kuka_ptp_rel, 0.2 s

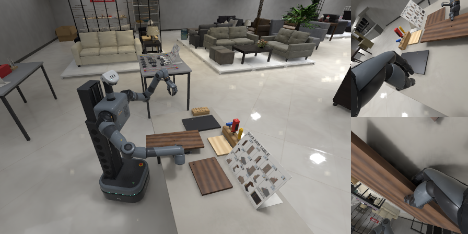R joints 56 47 -55 62 133 -86 83, 584 -108 787, -37 92 13, -3 13 -99, 13, tips 16 31 123, 25 61 123, 6 61 123, -14 60 121. L joints 16 55 31 122 78 -110 0, 462 405 1001, -1 0 -100, -90 43 1, 11, tips 17 -33 124, 25 -60 125, 6 -61 125, -14 -60 121. Torso joints 510. Base. Camera 766 -1167 1799, -14 82 -56, 99 16 -1

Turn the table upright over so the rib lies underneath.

R: PTP_REL {A1 -0.02, A2 0.23, A3 0.07, A4 0.39, A5 0.06, A6 0.07, A7 0.17}
R: GRIP(14.9)
R: SET_thumb({thumb_x -1.0, thumb_y -1.2, thumb_z 0.1})
R: SET_index({index_x 0.0, index_y 3.4, index_z 0.2})
R: SET_middle({middle_x 0.0, middle_y 3.4, middle_z 0.1})
R: SET_ring({ring_x 0.0, ring_y 3.4, ring_z 0.0})
L: PTP_REL {A1 -0.05, A2 -0.02, A3 0.13, A4 0.14, A5 0.05, A6 -0.07, A7 0.05}
L: GRIP(10.8)
